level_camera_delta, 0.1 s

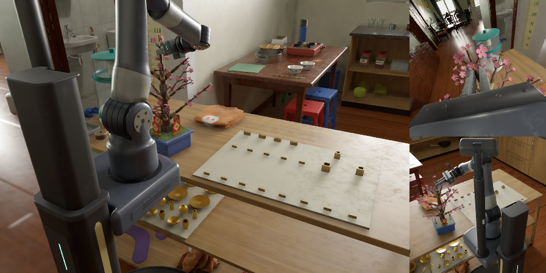R -178 262 1278, -71 33 63, 66 -1 75, 10. Base. Camera 1449, -1 44 90, 100 3 0

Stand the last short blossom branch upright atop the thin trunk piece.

R500504500500500500490 B500500500
